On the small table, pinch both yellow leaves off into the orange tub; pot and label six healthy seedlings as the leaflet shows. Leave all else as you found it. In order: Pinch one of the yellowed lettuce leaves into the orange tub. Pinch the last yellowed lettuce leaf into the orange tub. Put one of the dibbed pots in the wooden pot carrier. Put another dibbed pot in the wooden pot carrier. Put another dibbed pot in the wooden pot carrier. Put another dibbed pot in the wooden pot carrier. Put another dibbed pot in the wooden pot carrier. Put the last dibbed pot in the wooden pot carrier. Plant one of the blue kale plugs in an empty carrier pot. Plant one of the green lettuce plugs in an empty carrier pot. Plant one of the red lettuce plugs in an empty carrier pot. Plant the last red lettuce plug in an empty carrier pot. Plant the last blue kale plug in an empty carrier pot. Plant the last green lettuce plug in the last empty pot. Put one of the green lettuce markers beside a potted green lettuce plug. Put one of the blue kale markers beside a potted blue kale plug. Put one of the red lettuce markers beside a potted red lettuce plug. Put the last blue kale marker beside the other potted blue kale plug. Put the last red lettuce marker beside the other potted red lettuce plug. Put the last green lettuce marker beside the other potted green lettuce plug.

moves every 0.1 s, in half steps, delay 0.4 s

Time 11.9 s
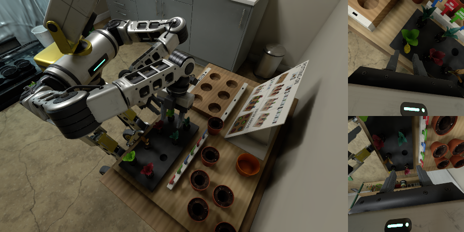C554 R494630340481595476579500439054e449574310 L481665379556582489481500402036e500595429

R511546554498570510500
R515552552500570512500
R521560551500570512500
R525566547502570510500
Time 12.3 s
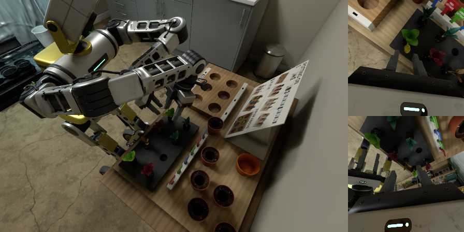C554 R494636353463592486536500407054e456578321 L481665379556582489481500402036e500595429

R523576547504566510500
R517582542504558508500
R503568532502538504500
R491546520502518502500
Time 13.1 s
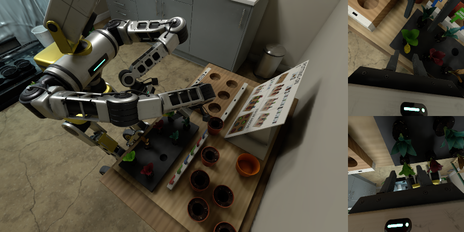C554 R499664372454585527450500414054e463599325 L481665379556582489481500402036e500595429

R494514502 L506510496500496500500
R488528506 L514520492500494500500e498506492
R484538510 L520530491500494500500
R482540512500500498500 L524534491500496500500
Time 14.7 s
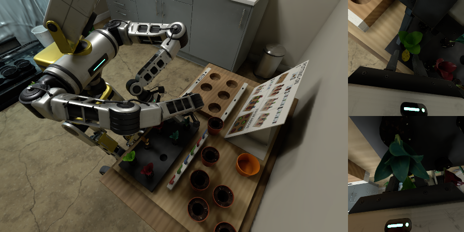C554 R493677376455585527449501414035e463604323 L487675376557582492485500401036e501600429

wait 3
L488494502
L476486503
L472472503
L476456503
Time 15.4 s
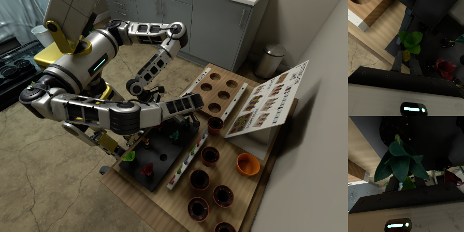C554 R493677376455585527449501414035e463604323 L487675376557582492485500401019e501600429

L480440503
R500500500500500500519 L482430504e492454504
L490440502
R502496498 L498458500
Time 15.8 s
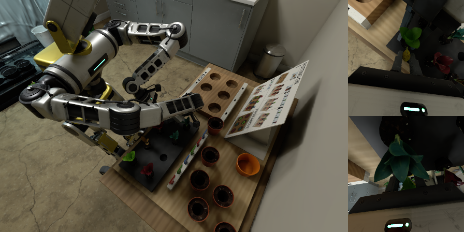C554 R493677376455585527449501414035e463604323 L483670377557582492485500401019e500597427

R512480494 L502478500
R520462489
R528446483
R533436479
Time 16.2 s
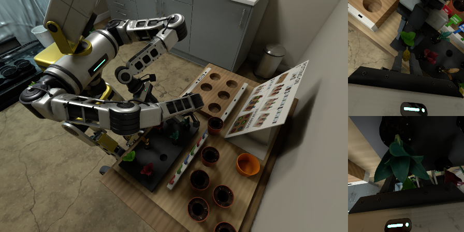C554 R493677376455585527449501414054e463604323 L479657377557582492485500401019e499589429

R526422485
R514416492
R506428496
R502450498
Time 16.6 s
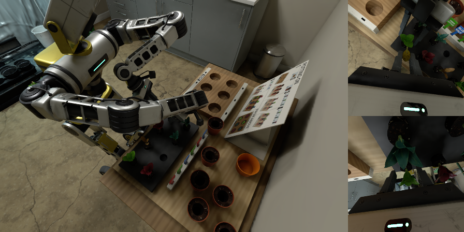C554 R498668373455585527449501414054e463600324 L480655377557582492485500401019e499589429

R500474500
R500492500
hold
hold
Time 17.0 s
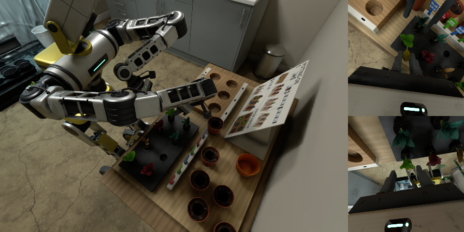C554 R501652372455585527449501414054e462593325 L480655377557582492485500401019e499589429

hold
hold
B501500494
B502500483
B503500470
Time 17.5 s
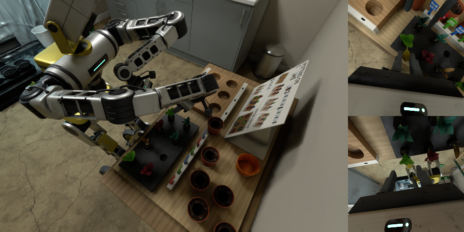C554 R501650372455585527449501414054e462593325 L480655377557582492485500401019e499589429

R500500498 L500498498 B505500459
R500500498 B506500449
R500500498 L500500498 B507499440
R498500498 B508499433
B509500428
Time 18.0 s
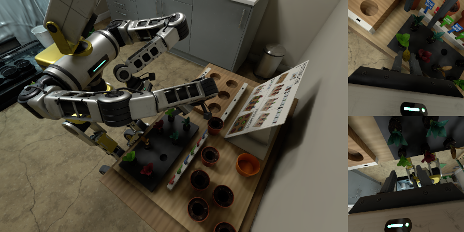C554 R500650365457585530443501418054e457593320 L479655372556582488479500402019e502589420

B509500425
R500500500 B509499424
L497500499 B509499425
B508499427
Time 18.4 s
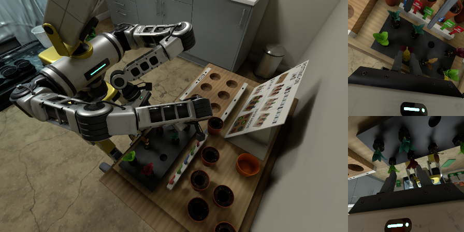C554 R495650344463585538429501430054e443593308 L475655355553582478461500408019e507589397

B508500432
B507500438
B506500447
R501500502 L501500502 B505499457
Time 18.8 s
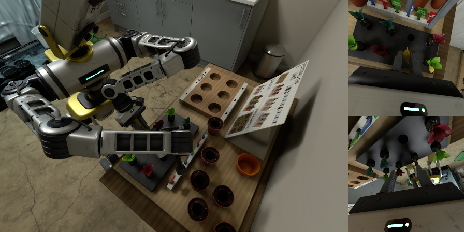C554 R483650321473585545415501448054e424593298 L467655337546582466441500419019e507589370

B504499467
B503500479
B501500491
R503500500 L503500500
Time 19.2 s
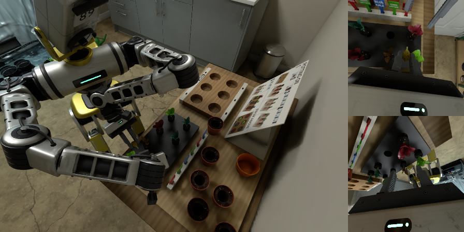C554 R470650306482585549407501464054e409593294 L457655325540582459427500431019e504589351

R501500502
hold
hold
hold
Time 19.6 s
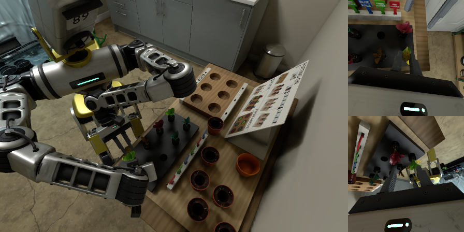C554 R466650302484585550405501469054e406593294 L454655321537582456424500435019e502589347

R484500493499500498516 L522500498
R464500485497498500500 L546500493500498500500
R438498476494496499500 L578500490501494502500
R418498467493494498500 L600498490501492502500
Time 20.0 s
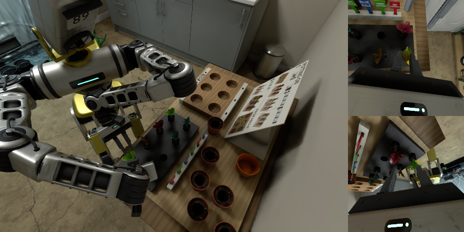C554 R467650303484585550405501469054e406593294 L454655321537582456424500435019e503589347

R406498461492494496500 L610498489501494502500
R404498463490496498500 L612498491503494500500e572502596
R404496463490496498500 L613500492503492500500e562502597
R406496461492494499500 L613498492501492502500e549508594
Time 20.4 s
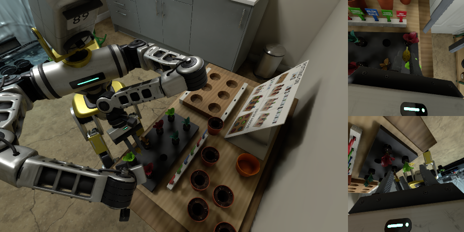C554 R454650297484587546406501466070e394589288 L470655320538583458426500433019e516589359

R404498460492494499500 L611498493501492502500e541514591
R406498461492494496500 L613500495501492502500e530514584
R406498461492494496500 L614498497500494500500e521516576
R410496463492494499500 L612498498500494500500e515516565
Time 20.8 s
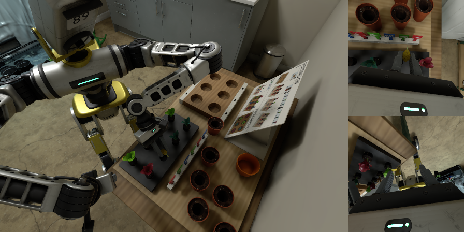C554 R433649289485591540407500463070e373584283 L495655318539584462430500429019e530590381

R430498472494496499500 L612498498501492502500e512512558
R456500482497498500500 L612498498501492502500e506508545
R480500491 L612500498501494502500
R493500498498498501500 L614498497501494502500
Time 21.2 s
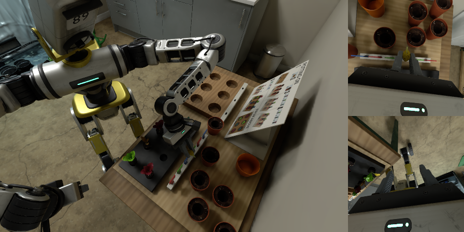C554 R413649280486593533409500459070e354582284 L519655318540585464433500425019e535594398

L614498497501492502500
R500500500500500500500 L611500496503492500500
L610504495502494499500
L601510494500494500500
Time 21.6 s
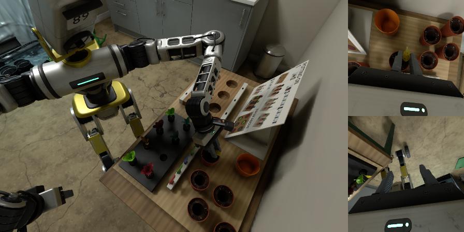C554 R407649277486594531409500458070e348583285 L545654318540586468437500422019e536596406

L567526496
L532534497500498500500e500506487
L509524498e500500490
hold
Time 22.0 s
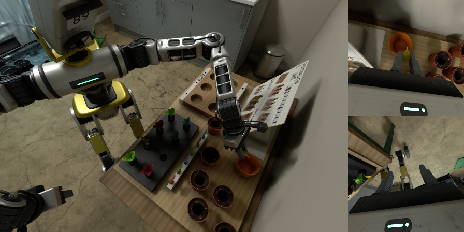C554 R407649277486594531409500458070e348583285 L569656317541587471442500419019e536598404

hold
L500500500
hold
hold
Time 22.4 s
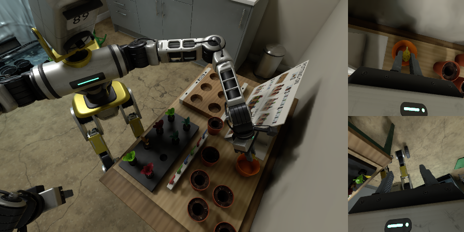C554 R407649277486594531409500458070e348583285 L573660317541587471442500418019e536599402

L505520496
L509542495
L512560493
L512566493
L508562494
L505548496
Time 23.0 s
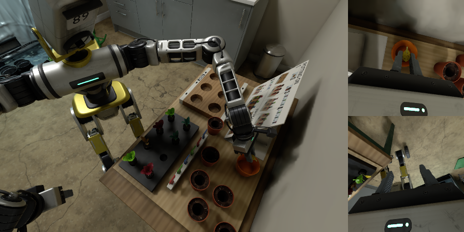C554 R407649277486594531409500458070e348583285 L574665317541587471442500418019e536600401

L503526497
L500508500500500500517
hold
L500498500
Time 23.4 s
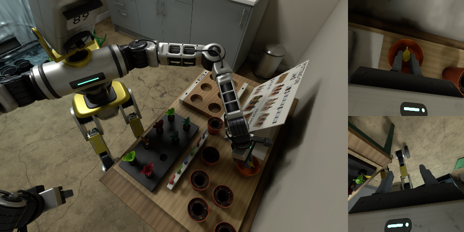C554 R407649277486594531409500458070e348583285 L576678315541587471442500418019e536605396

hold
hold
hold
hold
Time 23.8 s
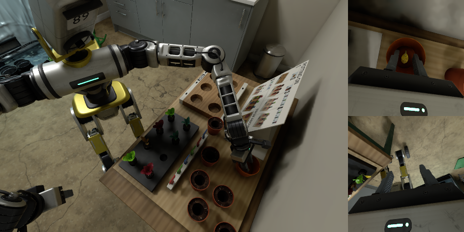C554 R407649277486594531409500458070e348583285 L576679315541587471442500418036e536606396

R515502508501496502484 L498486501
R532504520503490500500 L497470503
R553506539504484502500 L494452505
R569504555505478503500e575492493 L488438507
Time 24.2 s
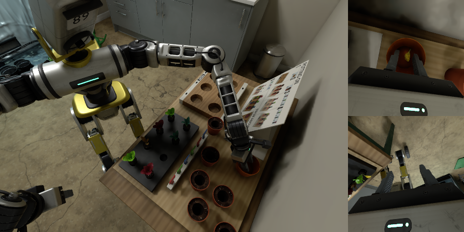C554 R407649277486594531409500458070e348583285 L576679315541587471442500418036e536606396

R576500564507476505500e586490497 L475424510501508502500
R576496567507478505500e587494501 L459420516504516505500
R571488571507480502500e582494508 L443420519506522508500
R567484572505480503500 L434422521508528509500
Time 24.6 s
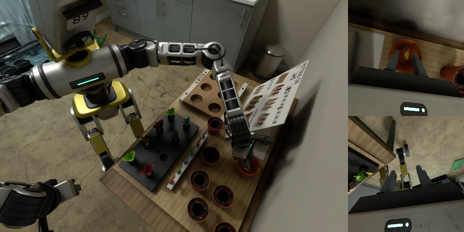C554 R417649285480593532415500448054e360582284 L574669316541587471442500418036e536602400

R566480573505480503500 L428420523509530508500e497478534
R566482573505480503500 L428422523509530508500e496476527
R569490568505480503500 L427422522509532508500e495478519
R574502558505478506500 L425424523511532507500e495478512
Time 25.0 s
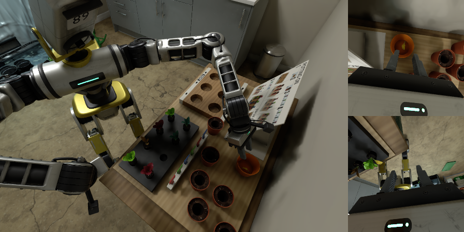C554 R433647301472590532425500434054e378581285 L563651320532589468430500429036e536597408

R575528534505476506500 L421430524512536505500e495478507
R570554509505476506500 L415436523514542507500e494476499
R553574492505478506500 L408446524518548509500
R535582486503484503500 L402456526521554506500
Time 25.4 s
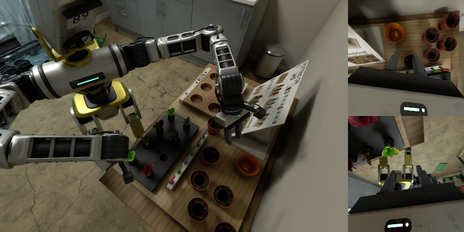C554 R448645316463588530436500423054e398582292 L547634325520593468415500447036e535593413

R511570491501490502500 L397470526522560505500
R494548499 L395484524524564501500
R492524499 L400500523524566498500
L403512521524566498500
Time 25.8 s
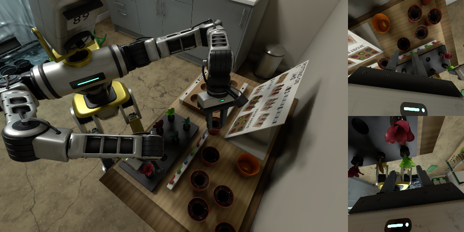C554 R460659316454585527449500414054e415595300 L527621330506597475402500479036e533588412

L409522518523564494500e488474448
R500500500 L412528516524564491500e484474440
L412534510521564488500e480478428
L410540504518564488500e471478418
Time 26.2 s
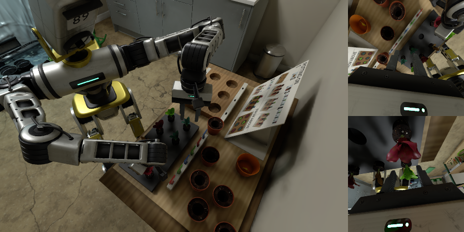C554 R459666316454585526451500413054e416599300 L505620334498600492404501528036e532583404

L409544500516564484500
L410546494513560484500
L413548486510556484500
L415550482507554484500
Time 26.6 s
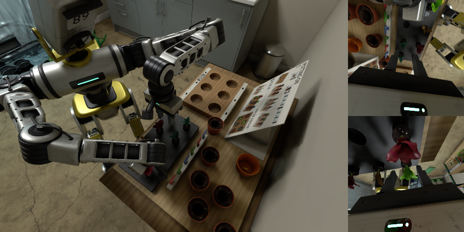C554 R459666316454585526451500413054e416599300 L486628336507600507429500570036e528577388

L416552476506550485500
L417554472503546485500e412506409
L421556467501542486500e404512419
L424558464501540486500e404520428
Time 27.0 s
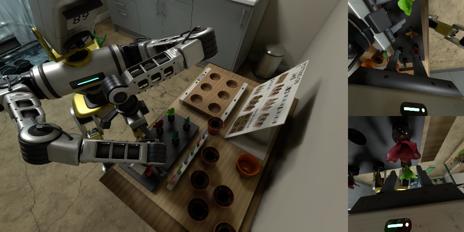C554 R459666316454585526451500413054e416599300 L467638334524597509466500594036e515575365

L432566465500538487500
L444568466497534490500
L471560477498522494500
L498544488
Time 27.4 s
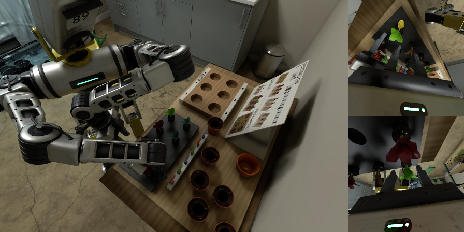C554 R459666316454585526451500413054e416599300 L449651326537593501499499600036e495578346

L506524495498502501500
L503508497
hold
hold
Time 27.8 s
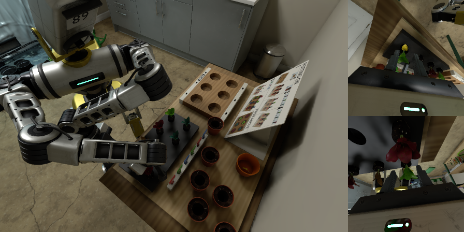C554 R459666316454585526451500413054e416599300 L442663321542591494516499599036e484585339

R494512502 L506510498
R487526506 L512522495502498499500
R481536508 L516532494
R479540509 L519536495
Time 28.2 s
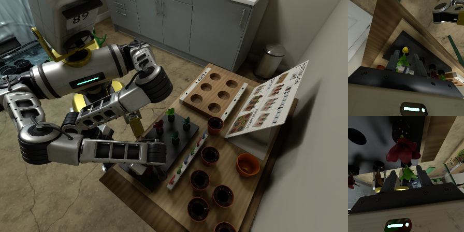C554 R459666316454585526451500413054e416599300 L442664321541591493516500599036e484586339

R481538511 L517534496
R485530510 L513528497
R491516505 L507514499
L503504500
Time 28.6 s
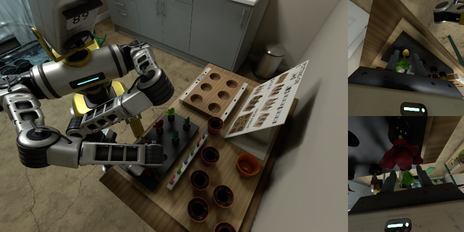C554 R455673318454585526451500413054e414601298 L446671320542591494515499599036e485589338

hold
R500500500500498500478
hold
R500500500500500500500
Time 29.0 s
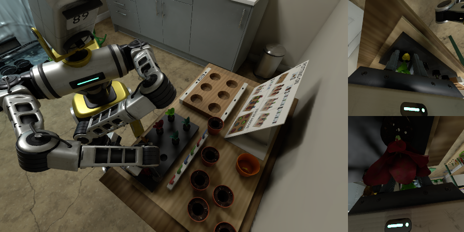C554 R453677319454585526451500413054e413603297 L448675320542591494515499599036e486591338

hold
L500500500500500500464
hold
hold
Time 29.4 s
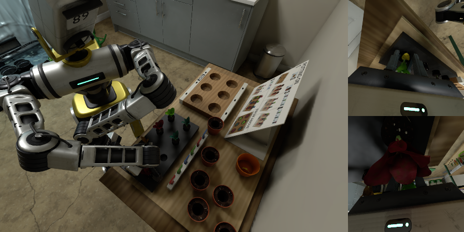C554 R453677319454585526451500413035e413603297 L448675320542591494515499599036e486591338

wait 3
L487496500
L476488502
L473466505
L479446507500498500500
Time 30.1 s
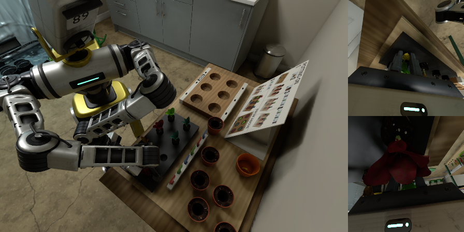C554 R453677319454585526451500413035e413603297 L448675320542591494515499599019e486591338

L500432513500492503500
R500500500500500500519 L523426522499484506500
L552432532500472510500
R503496500 L573440538502466512500
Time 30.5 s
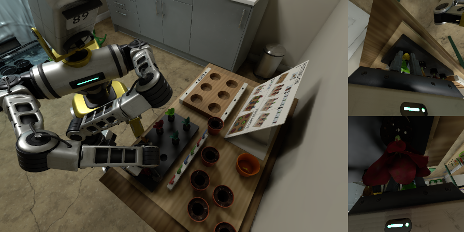C554 R453677319454585526451500413035e413603297 L442668321542591494515500599019e483588338

R511480494 L583444543500462513500
R519462489 L585448544500460513500e594476586
R528446484 L587452539499458514500
R530436480500502500500 L589456535497456515500
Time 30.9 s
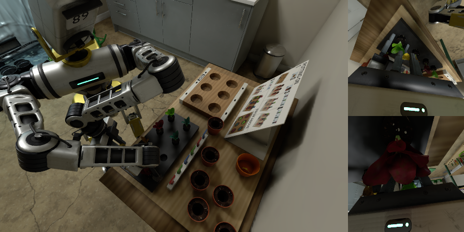C554 R454677319454585526451500413054e413603297 L452653327536593501496500600019e498580348

R514426476497510497500 L592462530494452515500
R490420472496518495500 L597468523493448514500
R458428462495526494500e430438462 L601476518491446515500
R433446454494530492500e404442453 L603484511487442516500
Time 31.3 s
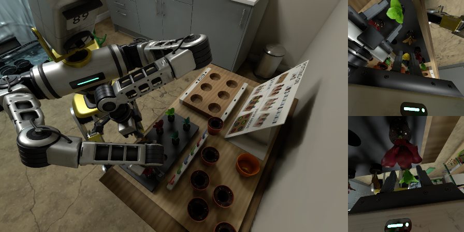C554 R459666316454585526451500413054e415599300 L471642336523597508465500594019e519577369

R417474447495528494500e391460453 L605492504484440516500
R412496443496524495500e392478460 L605500499483438514500
R410504442496524495500e391486468 L607506492481436511500
R409506440493524495500e393490477 L608512486479436507500
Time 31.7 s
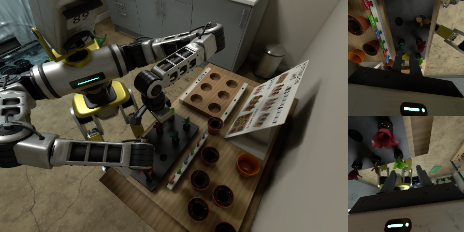C554 R451651308464588530436500423054e401586292 L493636341507599507430500572019e531583395

R409502440493524495500e395492486 L607516482478436505500
R409500440495524497500 L609518478477434504500
R412494441495524497500 L609520472474432500500
R416490442492524496500 L608524465475434498500
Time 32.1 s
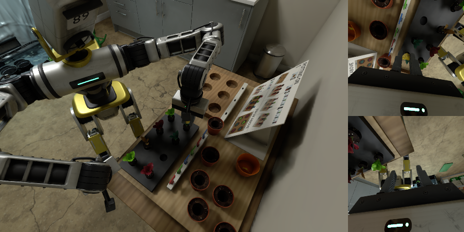C554 R432651295474591532423500437054e377583284 L516637340498600494405500531019e535592413

R432488455493520498500 L605526457476434494500
R455492470497514500500 L604528450477434491500
R479496484497506500500 L601532443477436488500e503496466
L595536439480438485500
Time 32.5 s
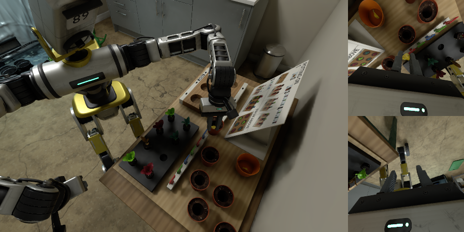C554 R413650281483593532412501452054e355582284 L540642335504597476402499481019e535597420

L587540439482440484500
L575548440484446484500
R500500500 L548548458491466489500
L518542478495486494500
